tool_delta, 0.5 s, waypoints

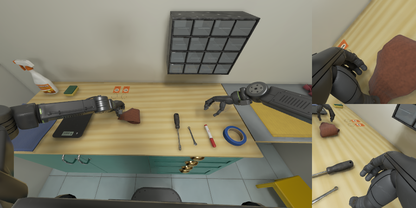R 285 459 351, -34 90 -27, -62 0 79, 40, tips 13 13 104, 18 66 106, 3 65 105, -11 66 102, -23 68 92. L -220 554 420, 0 100 0, -16 0 -99, 50, tips 13 -8 104, 18 -71 105, 3 -71 105, -10 -71 102, -23 -73 92. Base. Head 2 49. Camera 1500, 0 75 66, 100 0 0

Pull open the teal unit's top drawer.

Rt500500500i500500500m500501500r500500500l500499500 L484501459499500538500t500500500i500499500m500500500r500500501l500500500
